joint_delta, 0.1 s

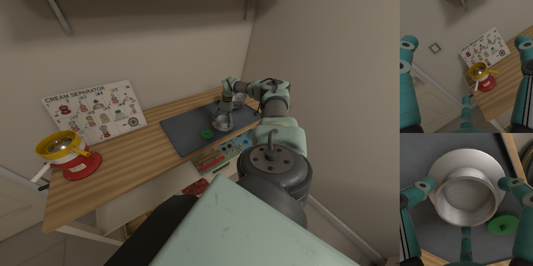R joints 70 80 -88 60 -109 86 39, 369 -696 55, 0 0 -100, -8 100 0, 102, tips 0 -58 147, 51 30 147, -52 29 147. L joints 65 60 -15 143 -133 79 -68, 440 185 519, 80 -60 -9, -60 -80 3, 142, tips 0 82 147, 71 -41 147, -71 -41 147. Torso joints 379. Base. Head -52 45. Camera 74 -65 616, 43 -55 -71, -79 -62 0

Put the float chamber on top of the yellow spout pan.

R500500500500500500500491t500506500i496498500m504498500 B500500500 E500500
